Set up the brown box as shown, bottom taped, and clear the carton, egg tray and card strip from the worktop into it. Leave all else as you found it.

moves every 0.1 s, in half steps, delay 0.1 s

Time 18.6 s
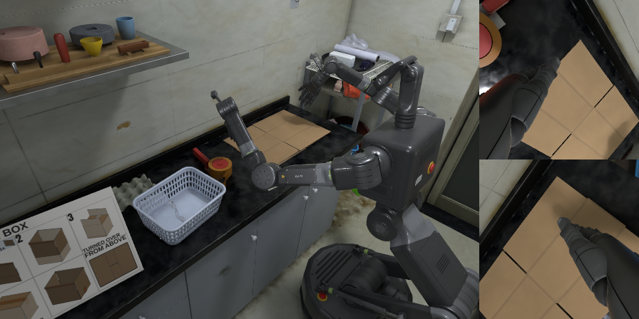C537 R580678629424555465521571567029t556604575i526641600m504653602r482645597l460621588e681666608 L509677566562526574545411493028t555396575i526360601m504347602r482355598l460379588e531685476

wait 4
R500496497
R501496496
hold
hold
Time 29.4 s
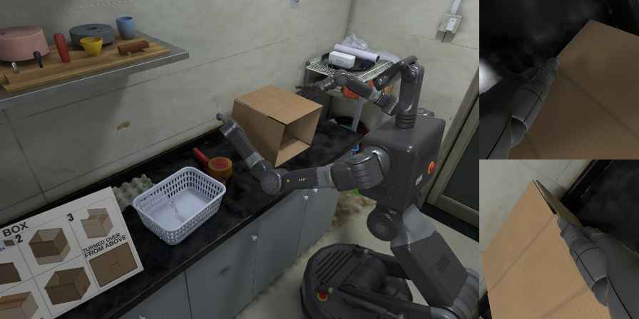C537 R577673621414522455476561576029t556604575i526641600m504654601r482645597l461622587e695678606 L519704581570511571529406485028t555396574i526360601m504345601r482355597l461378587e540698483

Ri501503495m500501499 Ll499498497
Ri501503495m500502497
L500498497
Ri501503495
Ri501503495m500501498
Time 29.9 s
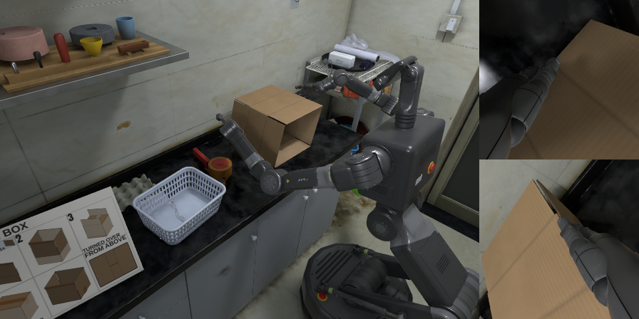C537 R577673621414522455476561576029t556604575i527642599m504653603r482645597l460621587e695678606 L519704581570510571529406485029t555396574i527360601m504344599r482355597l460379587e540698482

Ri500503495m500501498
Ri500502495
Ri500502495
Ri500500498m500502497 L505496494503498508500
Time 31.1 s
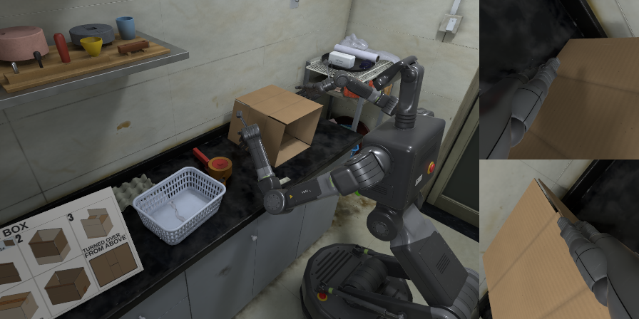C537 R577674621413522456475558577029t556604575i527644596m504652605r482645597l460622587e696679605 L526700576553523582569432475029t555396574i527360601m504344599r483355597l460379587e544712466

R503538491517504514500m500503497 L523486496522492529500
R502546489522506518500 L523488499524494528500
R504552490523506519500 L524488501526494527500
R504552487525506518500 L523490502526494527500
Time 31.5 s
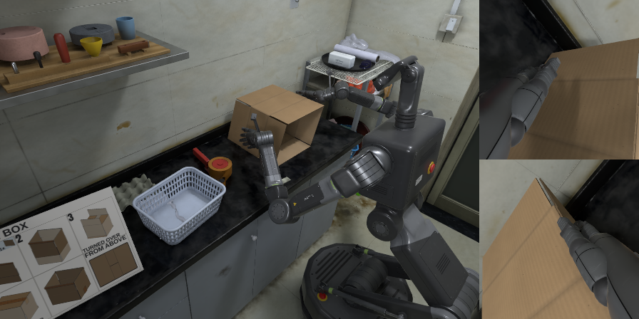C537 R577683620409517462472542586031t558603574i527644596m504653603r482645597l460622587e703686602 L530698576543519588583454469029t555396574i527360601m505344599r483355597l460379587e550719461

R502554486523506516500t497501500m500502497 L524490503525494526500
R498550482519506515500 L524490506522494523500
R492540482515506514500t494502501 L524492509516496518500
R487524479512504511500m500501498 L526494513512496511500
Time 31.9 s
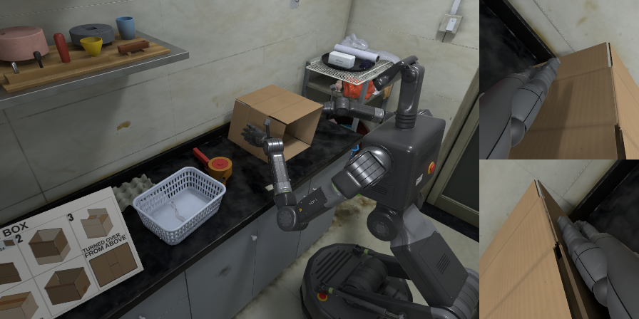C537 R577693618406513468472527592029t556604574i527644596m504652604r482645597l460622587e705695597 L535696577537513592590473467029t555396574i527360601m504344599r483355597l460379587e556724460

R479512475m500502497 L526496516507498507500
R475502474 L528498520
R472498474m500503497e472516495 L526498522
R478498479500500500500e479512496 L522498518
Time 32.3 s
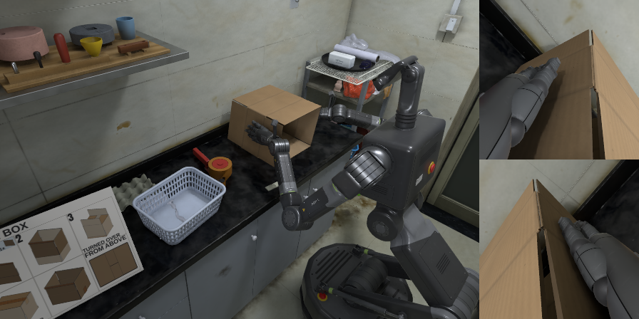C537 R572695613405511470473522594028t555604574i527644596m504652604r482645597l460622587e700704593 L540695582535511593592479468029t555396574i527358599m504344599r483355596l460377585e563727464

R488500486m500502497e489506498 Li500498497r500501502
Rm500501498e493504499 Li500504504r500501502l500500499
L511498505i500500499
R494500489500498500500i500499502m500499501l500502497 Li500500499
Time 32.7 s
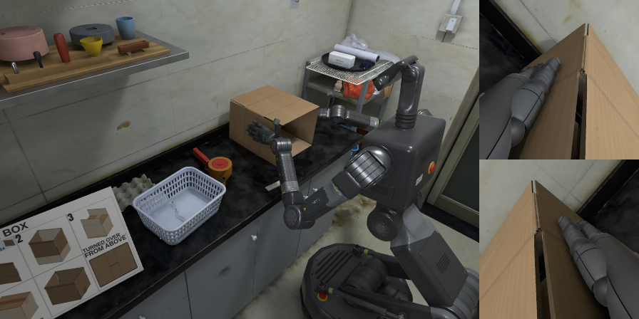C537 R572695612405511470473522594030t556605573i527644595m504655600r482645597l460622587e699705592 L541695583534512593593479469030t555396574i527357597m504344599r483354597l461377585e564727465

Rt499499502 Li500500498l499500499
Ri500498502l500500499 Li500504503l499500498
R494500492i500498502l500501498 Li500500498r500502502l499500498
R494486489497498497500m500499502r500500501 L513486504498504496500i500500498l499500498
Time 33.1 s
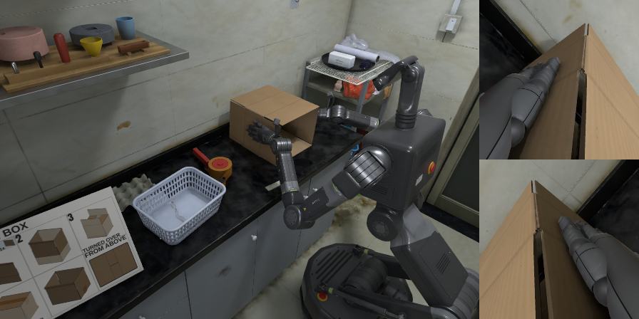C537 R572695612405511471473522594030t555604574i527644596m504654601r482645597l461621587e699705592 L541695583534512593593479469030t555396574i527357597m504344599r482354597l460377585e564727465

R495464487493498493500t499499502l499502497 L514462502493504490500i500500497l499500497e478482521
R498442484487496488500m500499501l499502497 L514440500488504486500i500500497r500502502l499499496
R499430483482496484500i500498502m500499501l499502496e483440539 L514430497484504482500
R501426482480496481500t499499502m500499501l499502496e477436539 L515426495481504479500t501501501i501499498r500503504l499497495
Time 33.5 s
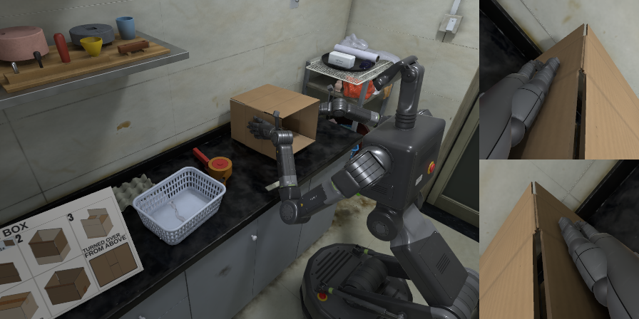C537 R572686611406516470476532592030t554604574i527644596m504653602r482645597l460622587e697697598 L542686582535516592590468471030t555395574i526356594m504344599r482354595l459376582e558722471

R499422480477496478500i500498502l499502496e466436536 L515420495477504478500l500499500
R501422479475496477500m501499501l500500499e459436532 L515422495474504475500i500499500m500501501r501504505l500499501
R501424479474496475500t499500501m501500499 L515424495474504475500t502501501i500500501l501500502e448414558
R501434479474494475500m501499500 L517434494474504475500i500500502l501503504e449412545
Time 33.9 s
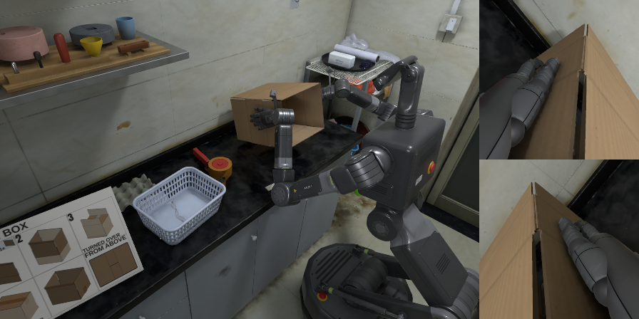C537 R574672610409524467482550585030t554604575i527643597m504653603r482645597l460621587e693687603 L543672581538524589584450477031t555396574i527355593m505344599r482353595l459374581e552712482

R499448477474494475500m501500499l500502498 L514448494474504475500i500502504m500502502e460418539
R499466480472494474500t501499501m501500498l500502497 L514466494474504475500t503502500i500502503r501505506e470428529
R498478482472494474500m501500498l500502497 L514480497474504475500m499503503r501506506l500501502e474436519
R497486480472494477500m501500497r500501499l500501497 L513488495474504473500t502501500m499504504l500501502e476442513
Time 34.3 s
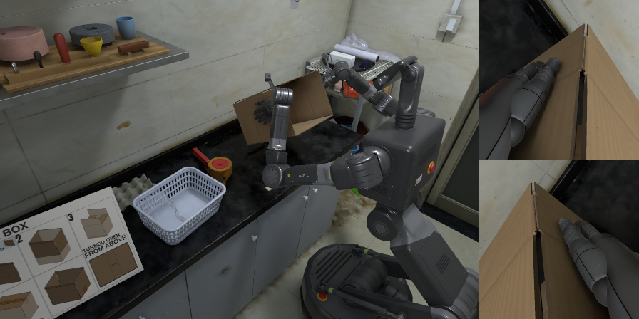C537 R575664608415535460495570571030t555604575i527643597m504653602r482645597l460622587e682674607 L545663578544535583572431491030t555396574i528356596m505345600r483354596l460376584e541692490

R497490480472494477500 L513490495474504473500t503502501r500505506l500502502e479446511
R498492482472494477500i500498503m500502495r500499500l500501497 L514492497475504474500t504502501i499501501r500505506l500501501e483448512
R498492482472496477500m500498499r500498502l500500499 L514492497475504474500t503502501i499501502m499504504l500501501e486450509
R498498479472496477500m500498501r500498502l499502497 L513496495474504473500t503502501m499504504e489452509
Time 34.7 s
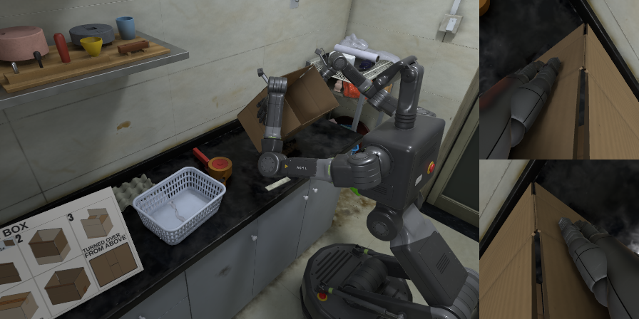C537 R576663607421540453507581558031t555604574i527645595m505655598r482647595l460624583e676670607 L546663577550541576559419504030t557397574i527356596m505347602r483355598l460377585e538684491

R498502479472494477500m500498504l499501498 L514502494474504473500i499501502m499504504e492458506
R498508482472494477500m500500503r501497503l500499501 L514510494474504473500t504502501i499503503m499504505r499504504l500500499e493466504
R498512482472496477500t501499501m500499504l500500502 L514514497476504472500i499504504l500499499e496472504
R497516480472496477500i501496504r501497504e472480495 L514518497475502471500i499503503r499503503e497476506
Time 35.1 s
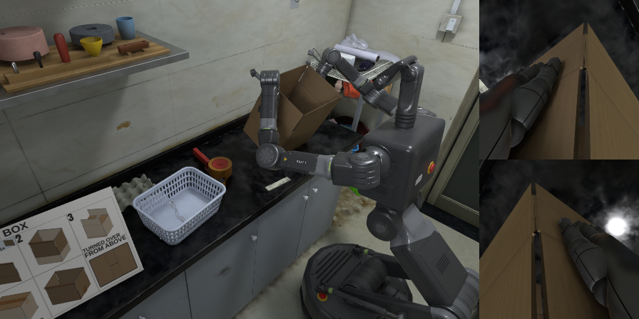C537 R578665604431545444525589539031t555604574i527645596m505655599r482647595l460625582e668665607 L547665575560545566541412523030t558397574i527357598m505348603r483356599l460378585e535674491

R497518480472496477500m499499502r500497503l500498503e479474496 L513518495475502471500t500500501i499500499m498502502e497476506
R498518482472496480500m499497504r500497504l500498502e479478496 L514518497476502472500r499503502e499480507
R498518482472496480500i500496504r500496504l500500499e479482496 L514518497478502474500t499500500r499503502e502482507
R497520483477498484500r500496504l500499501e481486496 L514520497482502478500t499500500i500501501e502488504
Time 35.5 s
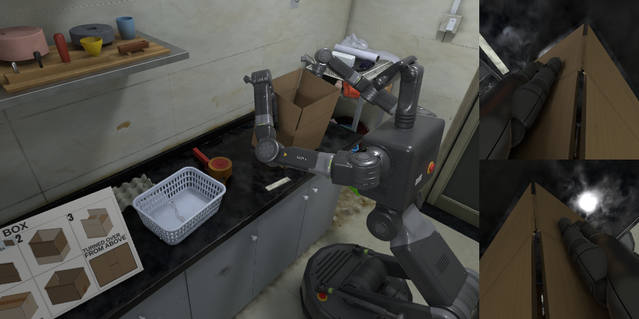C537 R578670603438545436539589524031t555604574i527644596m505655601r482646596l460623584e665661606 L548670573567546559526412538030t557397574i526356596m503347602r482355597l460377585e534670491

R495520485483498489500i500497504e487494496 L513524498488502483500t499500501r500504505e501496501
R497522486489498495500i500496505r500496505e494500497 L511526500493502488500t499500501i501502502m500503504e499502499
R495524487493498499500r500498503e501500501 L511526502e496502493
R501520496i500496504m499498502r500497504e509498503 L503518497i501502502m501503504r501503504l500501501e491498483
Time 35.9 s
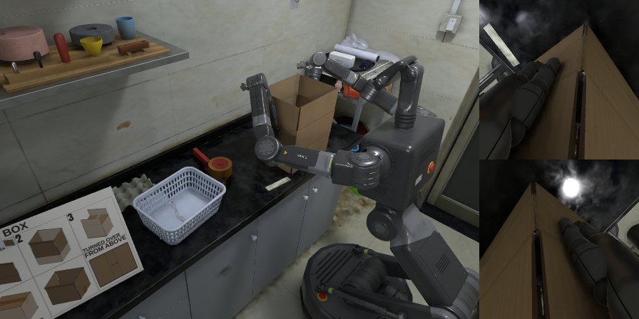C537 R579677602443545431548586516030t555604574i527644597m504654601r482645597l460623585e664659606 L549676572571545554518414547029t555396574i526357596m503346602r481355597l460377585e533668490

R514504508 L490506485e485490475
R526498519 L476500472i501502502e482486467
R533498529t500501499i499500501r500500499 L466498466t501500500i501499500m501500500r501500500e479484461
R528496523i500503497m501501499r500502497 L474496473i500499500m500498497r500498497e484486471
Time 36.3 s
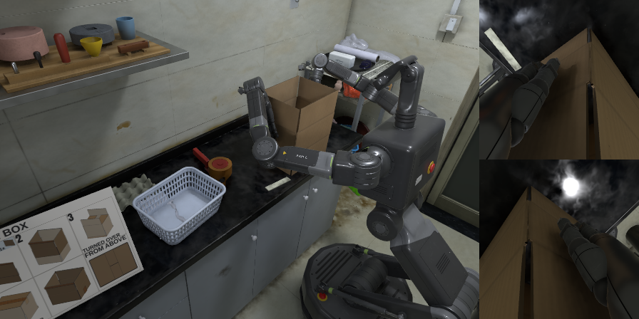C537 R584677606443543430547587515028t556603575i527641600m504652603r483642601l460623585e668659607 L544677568572544554518413546027t555396575i527358598m504349605r482358601l460378586e529665483

R516496509r500503497 L488498486i500498499e493494488
Rt501500500i500500499 L498496496t501500499r500498498
Ri500499500 Lm500499499r500499499
Rt499500500i500503496 Lt499500500
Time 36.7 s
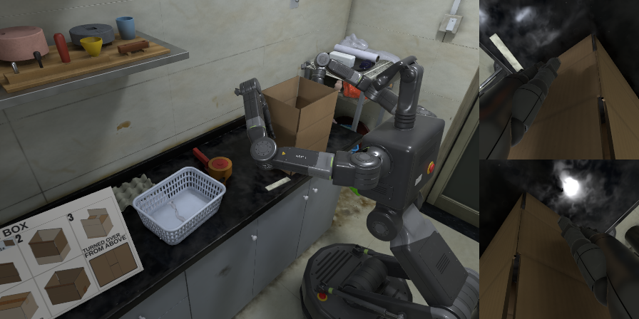C537 R585677607443543430547587515028t557604574i527640601m504653602r482645597l460623585e670659608 L543677566572543554517413546029t556396574i527356597m504347602r482355598l460378586e528665481

R510482498504500507500 L498482487507500504500t499500500e494490483
R526452502512500519500 L495452470520500511500e480476451
R541430503518500528500 L496428458529500516500e477476434
R547424503519500532500 L497424453530500517500e481484436
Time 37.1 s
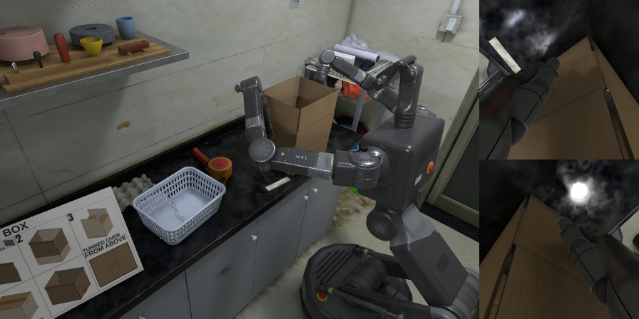C537 R590669608437541434536591522028t555604574i526640601m505653602r482645598l460623585e678657609 L542669562569541560524409535030t555396574i527356597m504347602r482355598l460378586e525661472

R544428506518498531500 L493428458530500517500
R540434507518496528500 L492436462530502517500
R533446506518490522500 L492448468525508518500
R528462505517482516500 L491462475516512518500
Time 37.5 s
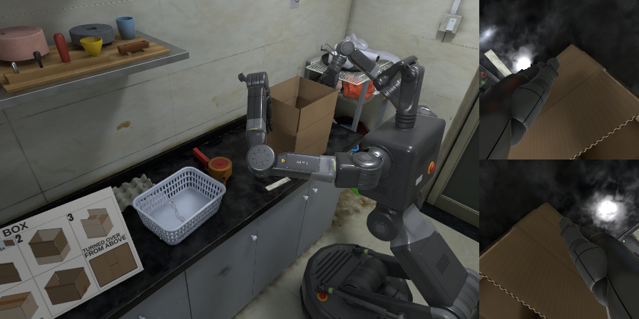C537 R598655610432536436516592535028t555604574i526641601m505653602r482645598l460623585e690656609 L540655554565537567537408515030t555396574i527356597m504347602r482355598l460378586e523659461

R526476505516474512500 L489476479509516520500
R521486504516470507500 L492488485505522521500
R518490501516468504500 L491494489502524521500
R517492499514466502500 L491496489499522521500
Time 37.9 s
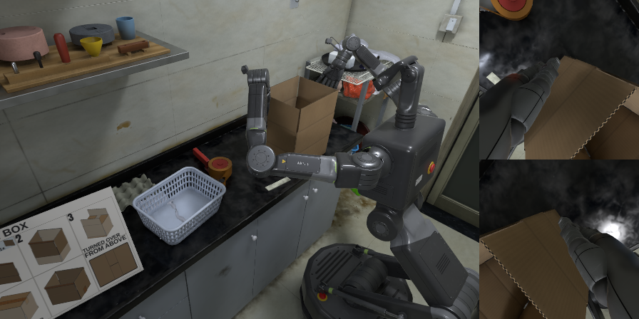C537 R603652611444540428501588548028t555604574i526641601m505653602r482645598l460623585e691654609 L538652550568544558552415504030t555396574i527356597m504347602r482355598l460378586e523656460

R518494501514466502500e492486500 L493496488499522521500
R518494501516466504500i500499500e501478499 L494496489501524523500
R520494499517468502500i500503496e503474497 L494496489502524521500e500484497
R518492498517468502500e501474499 L493496488502522521500e500478492
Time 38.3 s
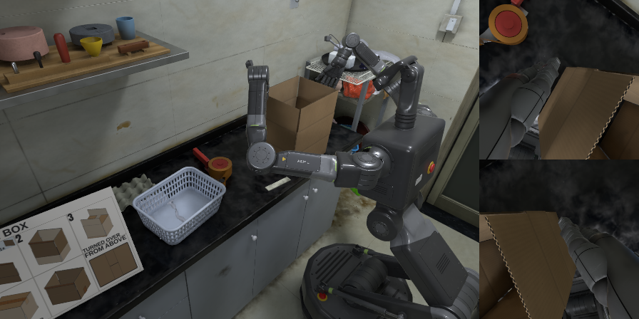C537 R608651611462548421486582556027t555604574i526639603m505653602r482645598l460623585e690650608 L536652548569555546565424494030t555396574i527356597m504347602r482355598l460378586e523654460

R517492499516466504500e497480497 L493496488501522523500e500478492
R517494499516466504500e496484499 L493496488499522521500e501484496
R517494499517466502500e497480497 L494496489501522520500
R518494498516468501500e500476497 L494498489502522521500
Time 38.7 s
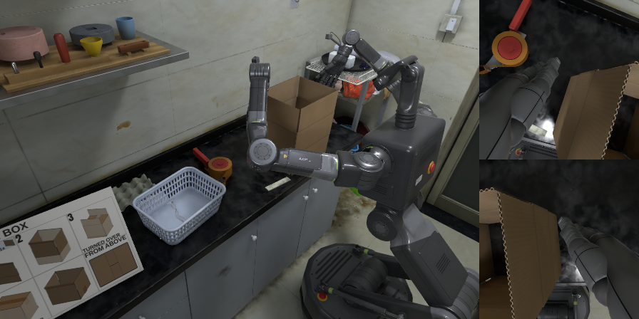C537 R612651611479556420471575560028t555604574i526641601m505653602r482645598l460623585e690647608 L534652546567565536573434483030t555396574i527356597m504347602r482355598l460378586e523650459

R518492498516468501500i500499500e501476496 L494496489501524523500
R518494498516468504500i501503496e507476496 L494496489501524523500
R518492498516466504500e505476494 L494494489501522523500
R520494499517466502500e501480496 L495498487499522521500
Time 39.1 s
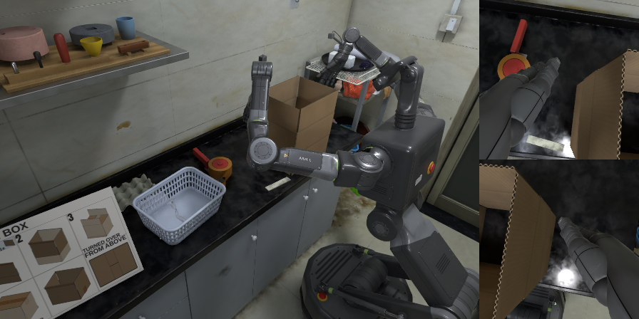C537 R617650612500566425453566558028t555604574i526640601m505653602r482645598l460623585e692641607 L532653543560576524579448468030t555396574i527356597m504347602r482355598l460378586e523649458

R517492497517466502500e497484497 L495494487502524521500
R518496495516468501500e503486497 L495500487502524521500
R517494497514468502500i500499500e503484494 L494498489502522521500
R518492498516466504500i500503496e504484496 L494494489499522521500
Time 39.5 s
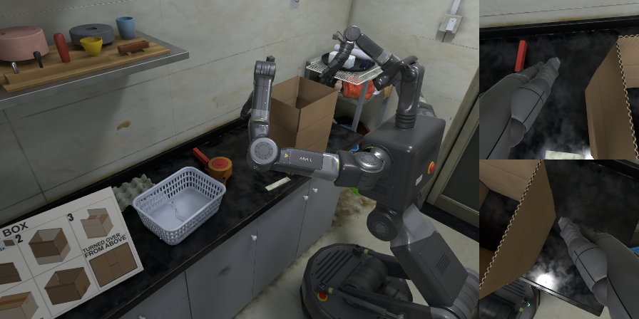C537 R621649612516574435438559552028t555604574i527640601m505653602r482645598l460623585e692637606 L531653540550585515580461454030t555396574i527356597m504347602r482355598l460378586e523648457

R520494497516466504500e511486494 L494496486499522521500
R521492495516468504500e510486495 L495496487502522521500
R521492495517466502500e510490495 L495498487502524521500
R520496497517466502500i500499500e508494497 L495498487501524523500
